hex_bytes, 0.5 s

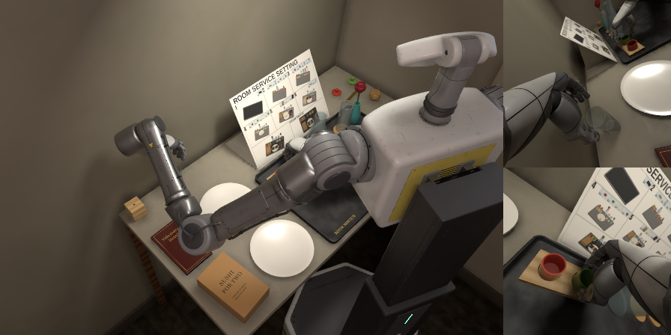R 157 1237 1015, 0 100 0, -57 0 82, 37, tips 14 23 134, 25 76 135, 6 77 135, -11 71 131. L -266 1113 912, 0 100 0, -58 0 -82, 73, tips 11 -6 134, 25 -95 136, 7 -95 135, -12 -95 132. Base. Camera 1282, 0 78 63, 100 0 0

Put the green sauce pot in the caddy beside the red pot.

7FF8078198008008009F781974C82880D87881780084E81080080D8008007F89947F07F08195F97FB7DB7FF8008478007F985E80080084D800800800800
